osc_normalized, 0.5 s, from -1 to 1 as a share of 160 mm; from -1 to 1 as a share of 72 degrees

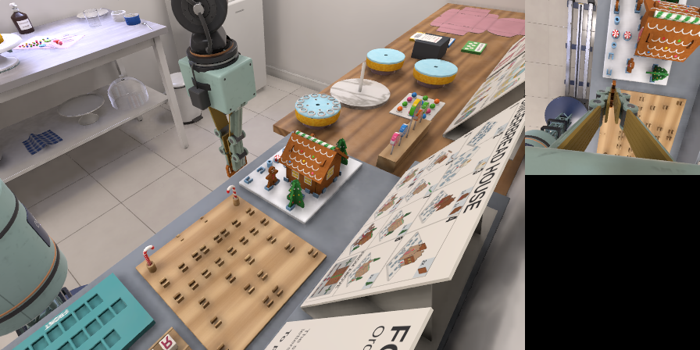R 537 -429 1029, 5 0 -100, 1 -100 0, 7. Base. Camera 178 -880 1494, 52 53 -67, 67 -74 -6

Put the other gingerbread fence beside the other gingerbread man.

[0.382, 0.095, -0.342, 0.002, -0.010, 0.002, 0.92, 0.000, 0.000, 0.000]
